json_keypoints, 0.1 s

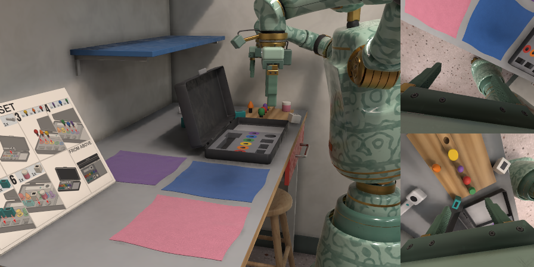R 383 -443 200, 4 8 -100, -89 45 0, 76. L 383 376 267, 0 0 -100, 0 -100 0, 110. Base. Camera 438 1433 469, 11 -96 -27, -99 -11 -1
{"right": {"points": [378.0, -452.7, 319.9, 425.5, -464.9, 200.3, 339.9, -421.4, 200.4]}, "left": {"points": [383.2, 376.1, 386.9, 383.3, 311.2, 266.9, 383.1, 441.2, 266.9]}, "base": [0.0, 0.0, 0.000]}

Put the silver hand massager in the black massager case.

{"right": {"points": [386.8, -461.3, 317.3, 434.6, -475.5, 198.1, 351.9, -426.8, 197.7]}, "left": {"points": [383.3, 376.3, 386.8, 383.4, 311.3, 266.8, 383.3, 441.3, 266.8]}, "base": [0.0, -0.1, 0.000]}
